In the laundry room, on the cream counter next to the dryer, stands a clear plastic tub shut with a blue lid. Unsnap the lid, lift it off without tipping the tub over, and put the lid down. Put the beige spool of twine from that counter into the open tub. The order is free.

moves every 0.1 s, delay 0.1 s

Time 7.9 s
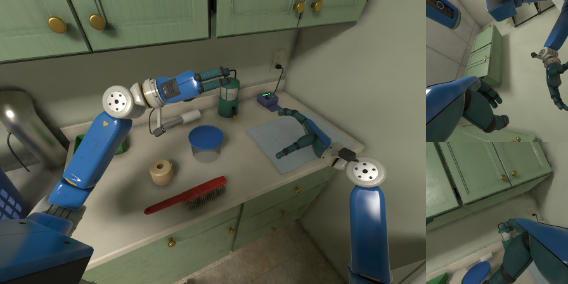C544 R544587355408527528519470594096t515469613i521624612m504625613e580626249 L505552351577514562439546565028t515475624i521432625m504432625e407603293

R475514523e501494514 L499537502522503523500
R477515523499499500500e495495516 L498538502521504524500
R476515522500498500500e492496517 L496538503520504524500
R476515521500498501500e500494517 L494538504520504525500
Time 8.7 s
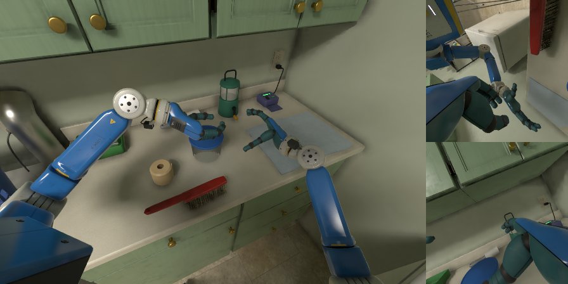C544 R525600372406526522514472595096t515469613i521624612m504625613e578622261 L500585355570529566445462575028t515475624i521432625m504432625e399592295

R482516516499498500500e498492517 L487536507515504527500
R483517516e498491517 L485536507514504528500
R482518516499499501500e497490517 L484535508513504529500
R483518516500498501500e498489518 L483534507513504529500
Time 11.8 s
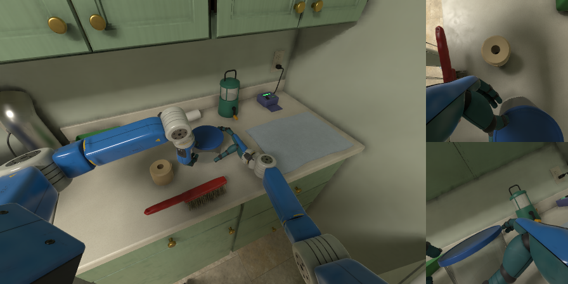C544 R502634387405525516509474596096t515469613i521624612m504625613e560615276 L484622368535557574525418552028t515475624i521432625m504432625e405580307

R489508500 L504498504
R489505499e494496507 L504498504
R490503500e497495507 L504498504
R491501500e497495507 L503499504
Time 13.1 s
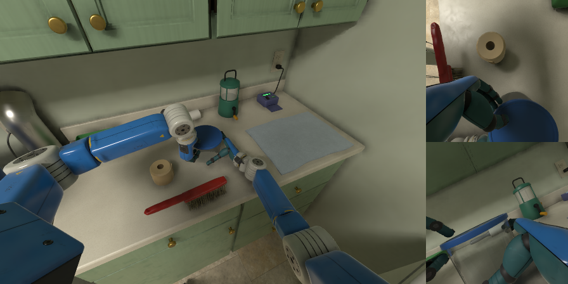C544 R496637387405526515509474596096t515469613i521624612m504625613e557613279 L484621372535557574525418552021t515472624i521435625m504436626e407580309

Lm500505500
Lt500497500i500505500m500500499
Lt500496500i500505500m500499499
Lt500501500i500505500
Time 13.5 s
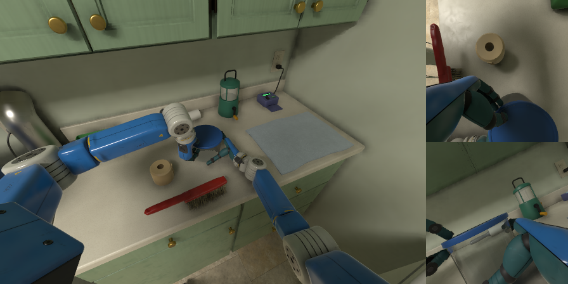C544 R496637387405526515509474596096t515469613i521624612m504625613e557613279 L484621372535558574525418552015t516469624i521440625m504438625e407579309

Lt499500500i500501500
Lt500492497i500505497m500503499
Lt502482494i499510496m500506498
Rt500508504m500488508 Lt502478492i499514494m500508497
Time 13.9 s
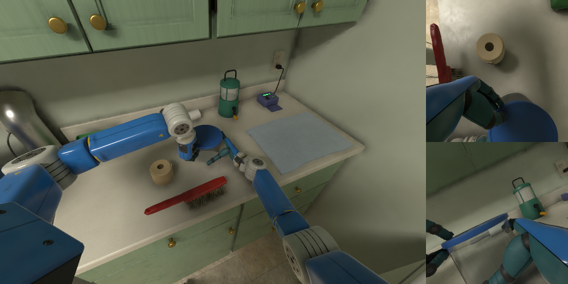C544 R496637387405526515509474596096t515469612i521624612m504625613e557613279 L484621372535557574525418552011t515466623i521442625m504439624e407580309

Rt500513507m500488509
Rm500488508 Li499515494
Rt500504503i500499501m500497502
Rt500504502i500490505m500495500
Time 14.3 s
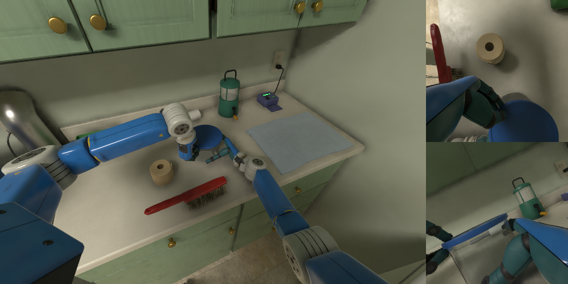C544 R496637387405526515509474596096t515478618i521624612m504617621e557613279 L484621372535557574525418552008t515465623i521443625m504441624e407580309

Rt501517506i500481508m500489500
Rt502530507i500475508m500485501
Ri500479507
Rt502533507i500477508m501486503
hold
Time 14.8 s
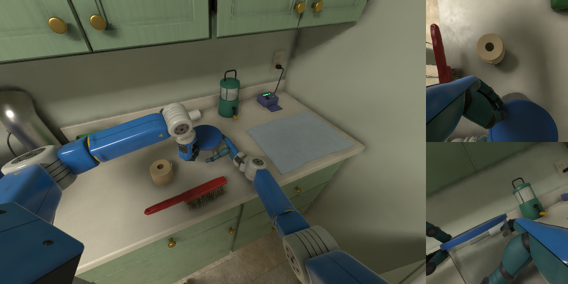C544 R496637387405526515509474596096t516481619i521617615m504612620e557613279 L484621372535557574525418552008t515464623i521442625m504441624e407579309

Rt501533506i500477508m501485503
Rt500534506i499476508m500485503
hold
hold
hold
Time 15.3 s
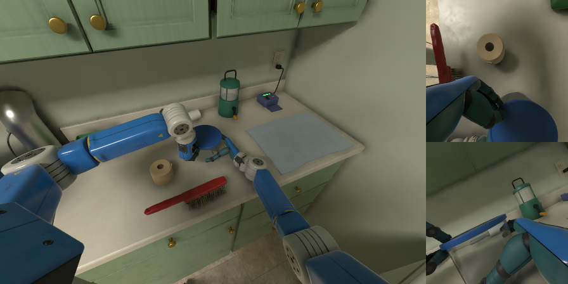C544 R496637387405525516509474596096t515481619i520616617m504611622e557613279 L484621372535557574525418552008t515464623i521442625m504441624e407580309

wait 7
Rt500534506i500478506
L502497500
L502495500
L503494500t501483494
L503493500
L503492500
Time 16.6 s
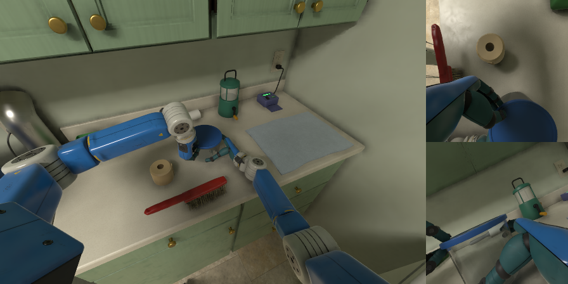C544 R496637387404525516509475596096t517481619i520616617m504610622e557613279 L484620372535557574525418552007t515464623i521442625m504441624e407579309

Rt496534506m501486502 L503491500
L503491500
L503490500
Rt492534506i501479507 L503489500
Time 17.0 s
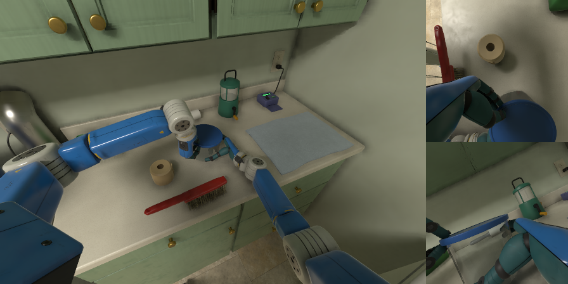C544 R496637387404525515509475597096t520481620i520616617m504610622e557613279 L485618372535558574525418552007t514463623i521442625m504440624e408578310

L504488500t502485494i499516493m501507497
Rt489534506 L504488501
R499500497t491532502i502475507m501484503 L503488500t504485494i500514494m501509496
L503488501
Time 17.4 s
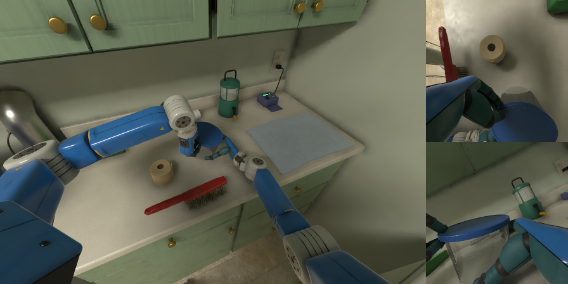C544 R496637387404525515509476597096t519488622i520614618m504607623e557613279 L486615372535558574525419552007t512462623i520443625m505439625e409577311

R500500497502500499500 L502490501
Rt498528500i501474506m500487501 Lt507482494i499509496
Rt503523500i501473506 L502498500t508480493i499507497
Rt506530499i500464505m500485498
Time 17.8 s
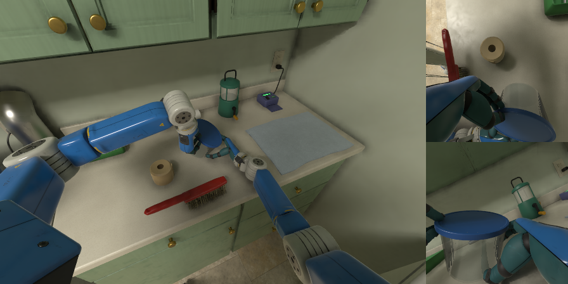C544 R497638387405526516509476597071t507511624i520604623m505590626e557613279 L486612372535558574525418552008t510466623i521448623m505439624e409576311

Rt509532495i500460501m500483497 Lt510479492i499506498
Rt507524497i501472502m500490499
Rt502504499i501494501m500503501
Rt500489500i501509498m500513502 Lt512478492i499503499m499508497
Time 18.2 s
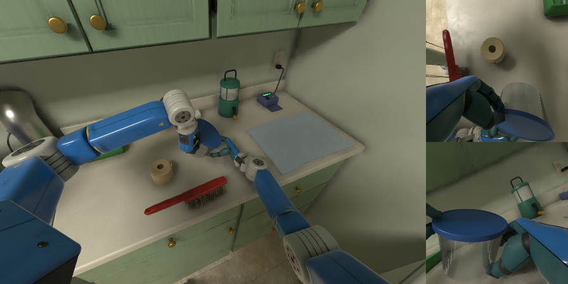C544 R497639387405526516509476597048t506523624i519595626m504576624e557613279 L486612372535558574526418552008t510467624i521450622m505440623e408575311

Rt501484501i501511498m500515501
Rt501484502i502510498m500512501 Lt513477491
Rt507475498i503515493m500523497
Rt509464489i503524483m500528491
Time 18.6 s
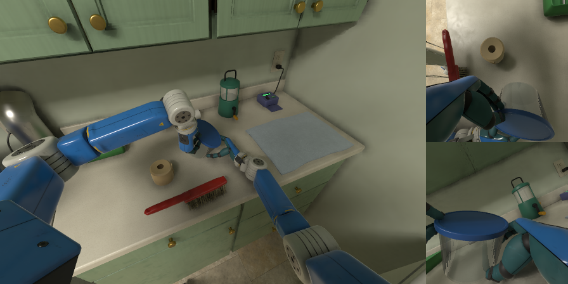C544 R497637387405525516509475596086t506503625i519612621m504597626e557613279 L486612372535558574525418552008t512466623i520448623m504440624e409575311

Rt509457479i503522481m500528487
Rt511465476i503518481 Li500508497m500508497
Rt504487490i501502497 Lt504482493i500515494m500505499
Rt501496497i499492507 Lt500483494i500518493m500503500
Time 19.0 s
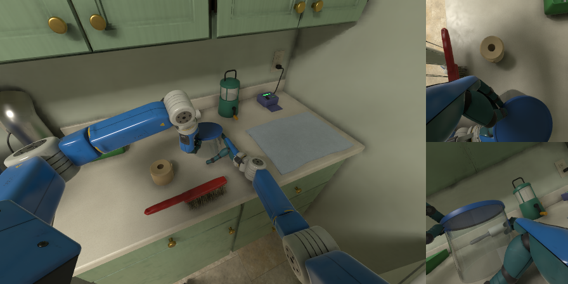C544 R496637387405526515509474596096t516468611i522634602m504623614e556613278 L486613373535558574525418552004t521462623i521442625m504445622e409576311

Rt498504503i499490511
Rt498505504i499493507
Lt500479492m500504499
Rt500501501
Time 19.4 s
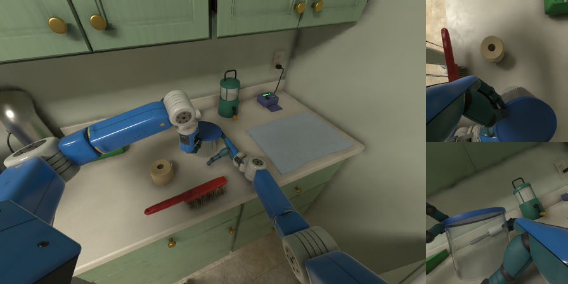C544 R496637387405526516509474596096t515469611i521625612m504624613e557613279 L486613373535557574525418552005t519464624i523445625m504445623e409576311

hold
hold
hold
hold
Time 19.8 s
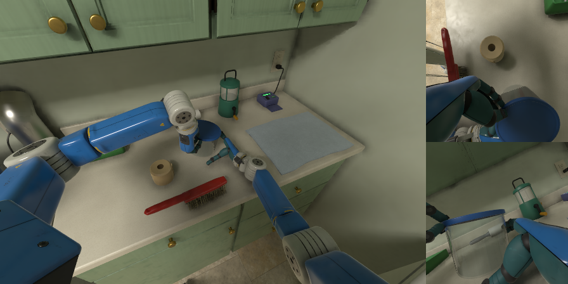C544 R496637387405526516509474596096t516469612i521624612m504625613e556613279 L486613373535557574525418552004t518464624i523445625m504445624e409576311

L501503496502500497500
L502507493504500493500
L502509491505500492500
L501509491506500492500t500478492i497516494m501504498
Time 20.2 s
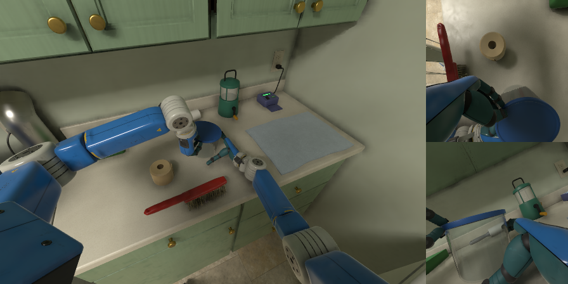C544 R496637387405526516509474596096t516469612i521624612m504625613e557613278 L487616371540550577518414548004t518464624i523445625m504445624e406579308

L502510491506500491500
L502510492505500492500
L502508494504500494500
L502507496
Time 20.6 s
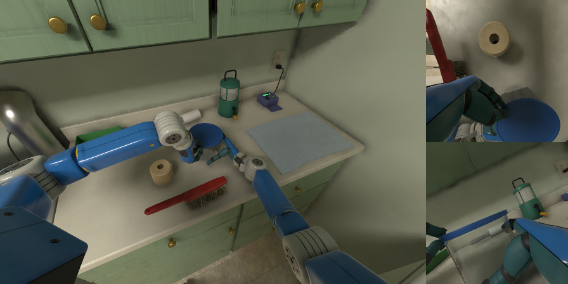C544 R496637387405526516509474596096t516469612i521624612m504625613e557613279 L487619369544542580509410542004t518464624i523445626m505445624e401583302

L502506498
L503506498
L502504499
Ri500499500
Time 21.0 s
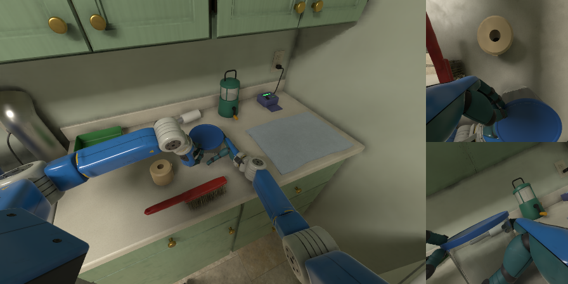C544 R496637387405526516509474596096t516469612i521625612m504625613e557613279 L488622369544541580508409541004t518464624i523445626m505445624e401585301

L501500499
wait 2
Ri501499501 Lt500488496i498508497m500503499
Lt500499500i500500501m500499500
Lt500502500i500498500m500498500
Lt500504500i501496500m500495500
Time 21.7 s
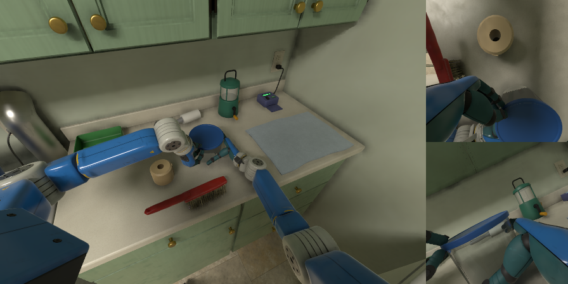C544 R496637387405525516509474596096t516469612i521624612m504625613e557613279 L488622369544541580509409542008t518466625i523443626m505444624e401585301

Lt499510500i501486500m500489501
Lt498510499i499488499
Li498493499
Ri500501500 Lt499502499
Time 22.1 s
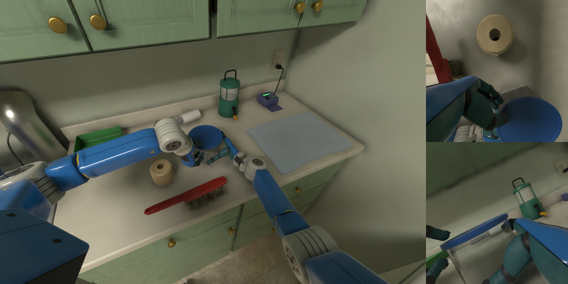C544 R496637387405526516509474596096t516469612i522623613m504625613e557613279 L488622369544541580509410542027t516475624i523432625m505434625e401585301

Lt499499500m500499500
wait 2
Li499500500
L501498499499498501500
L502498500497495504500
L504497501496492506500
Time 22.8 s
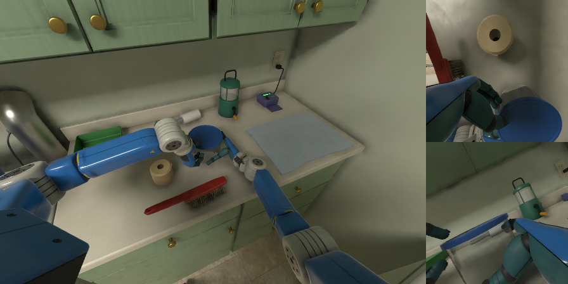C544 R496637387405526516509474596096t516469612i522624612m504625613e557613279 L488622369542542580509410543027t515474624i521432625m505433625e403585303

L505497501495491506500
L505497501495491506500
L504497502495491506500
L504498502496491506500
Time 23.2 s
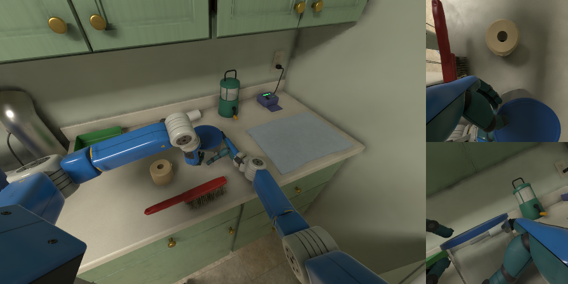C544 R496637387405526516509474596096t516469612i522624612m504625613e556613279 L489622370529551581511414550027t515474624i521432625m505433625e410584308

L504498501495490506500
L503497501496492505500
L502497500498496503500
hold
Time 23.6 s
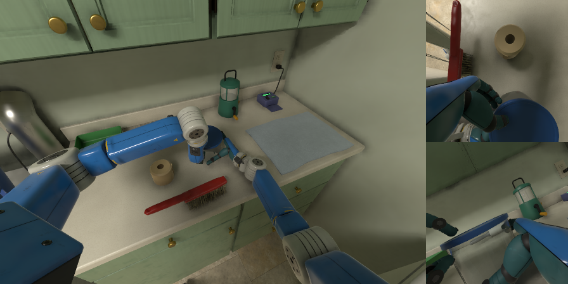C544 R496637387405526516509474596096t516469612i522624612m504625613e556613278 L489622371515558580511418557027t515474624i521432625m505433625e416583312

hold
hold
hold
Rt500507505i500486509m500488508 L500498498t500496500i500504500m500504500
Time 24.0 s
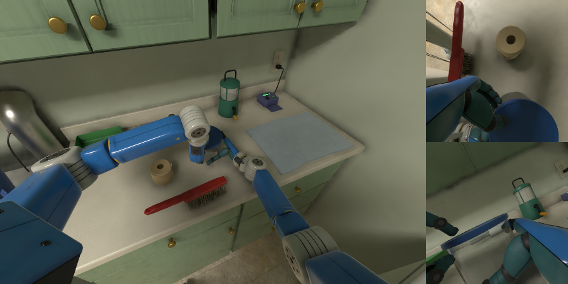C544 R496637387405526516509474596096t516469612i522624612m504625613e556613279 L489622371515558580511418557027t515474624i521432625m505433625e416583312

Rt500512507 L500498497
Rt500511507i500491506m500488508 L500498497t500496500i500504500m500499500
Rt500504503i499503497m500488506 Lt500496500i500499500
Rt500494496m500489504
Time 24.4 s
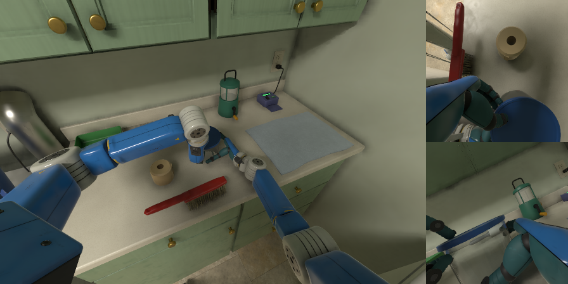C544 R496637387405526516509474596096t516476617i522617618m504612622e556613279 L489622370515558580511418557020t515470624i521435625m505435625e416583312

Rm500493502 Lt500496500
Rt500509503i500487507m500498500 Lt500499500
Rt500525509i500476509m500492500 Lt500496499i500505499m500501500
Rt502537511i500469509m500487500 Li500506499
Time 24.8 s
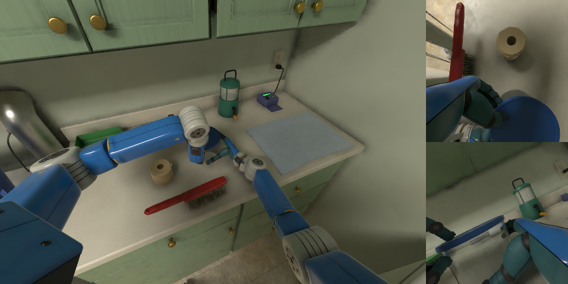C544 R496637387405526516509474596096t516477616i521614619m504608624e556613279 L489622370515558580511418557020t516467624i521433625m505433625e416583312

Rt501533509m500486501 Lt500496499m500502500
Rt501535508i499472507m500485502 Lt500496499
Rt500536507m500485502 Lt500495499
Ri499472506m500485502 Lm500501500
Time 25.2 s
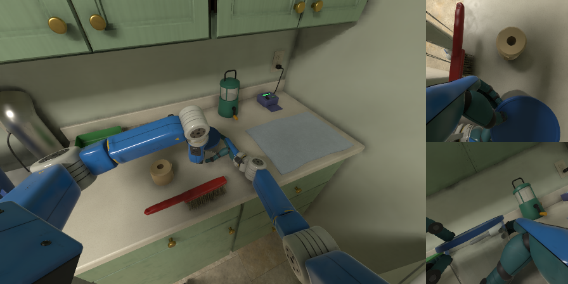C544 R496637387405525516509474596096t516479619i521611621m504605624e556613279 L489622370515558580511418557016t516466624i521436625m505435625e416583312

Li500504499
hold
Li500504499m500501500
hold
Lt499495499
hold
Li499504499
Rt499534505m500484501 Lm500501500
Lt499494498
hold
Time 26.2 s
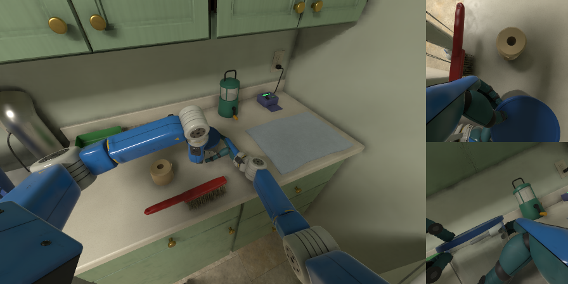C544 R496637387405526515508474596096t517481621i521611621m504606625e557613279 L489621370515557580511418556014t516466624i521437625m505437625e415583312

hold
Rt498533505i500472506
hold
L501499498
Rt497532505 L500498497
L499497497
L499496497
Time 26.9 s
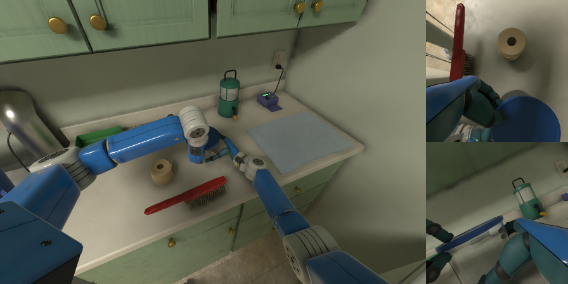C544 R496637387404525515508474596096t516481620i521611621m504606625e557613279 L488621370515557580511418556012t516464623i521438625m505437625e415583312

Li500503500
Rt497531505m501483502 Lt500495499i500504499m500501500
Lt500495499i500506499
Lt500494498i500507498m500502499
Lt500492498i500508498m500503499
L501498499500499500500t501491497i500509497
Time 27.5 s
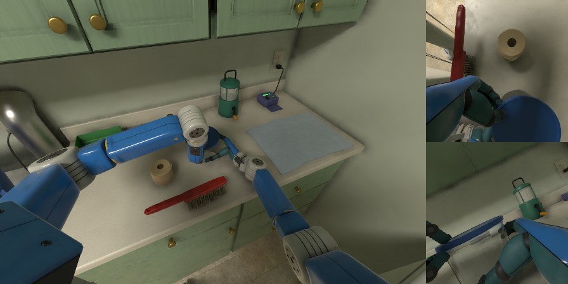C544 R496637387405525515509474596096t516481620i522611621m505606625e557613279 L488621369515557580511418556009t515462623i521439625m505438624e415583312

L501496499500497500500t501490497m500503499
Rt496530505m500482501 L502495499500495500500t501489497i499510497m500503499
L502494500500494500500t501489496i499511496m500504499
L502493500500493500500t501488496i499512496
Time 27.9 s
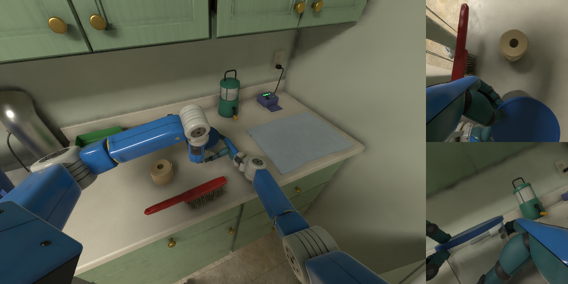C544 R496637387404525515509475596096t517481620i521611621m505605625e557613279 L489620369510558581507418557008t515461623i521439625m505438625e416583312

L502492500t502488495m500505498
L502491499t502487495i499513495m500506497
Rt491530504 L501491499500499500500t503486494i499514495m500507497
L501490499t503486494
